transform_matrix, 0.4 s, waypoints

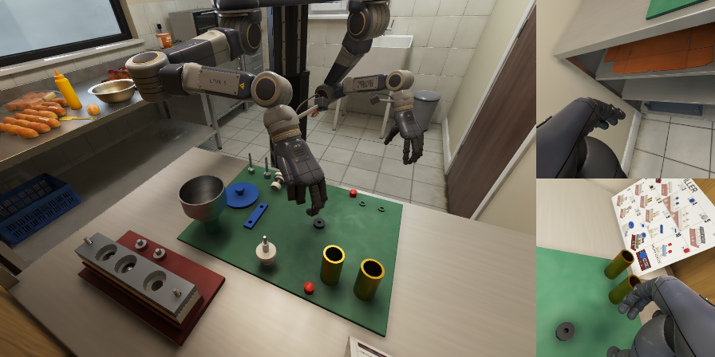R 545 -181 950, 0 0 -100, 98 18 0, 42, tips 15 18 125, 24 75 126, 6 76 125, -10 40 66, -21 39 60. L 302 270 832, -9 0 -100, -100 0 9, 96, tips 15 12 123, 21 -106 124, 4 -106 125, -13 -107 122, -28 -104 102. Base. Camera 898 -341 1321, -76 17 -63, 26 96 -6
right matrix: -0.184 0.983 0.002 0.545 0.983 0.184 -0.002 -0.181 -0.002 0.002 -1.000 0.950; gripper: 0.042; thumb: 0.015 0.018 0.125; index: 0.024 0.075 0.126; middle: 0.006 0.076 0.125; ring: -0.010 0.040 0.066; little: -0.021 0.039 0.060
left matrix: -0.003 -0.996 -0.090 0.302 -1.000 0.003 0.001 0.270 -0.001 0.090 -0.996 0.832; gripper: 0.096; thumb: 0.015 0.012 0.123; index: 0.021 -0.106 0.124; middle: 0.004 -0.106 0.125; ring: -0.013 -0.107 0.122; little: -0.028 -0.104 0.102
base: 0.000 0.000 0.000

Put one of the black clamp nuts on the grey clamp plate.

right matrix: -0.295 0.956 0.004 0.529 0.956 0.295 -0.003 -0.135 -0.004 0.003 -1.000 0.893; index: 0.024 0.076 0.125; little: -0.022 0.039 0.060
left matrix: -0.003 -0.996 -0.090 0.302 -1.000 0.003 0.001 0.270 -0.001 0.090 -0.996 0.833
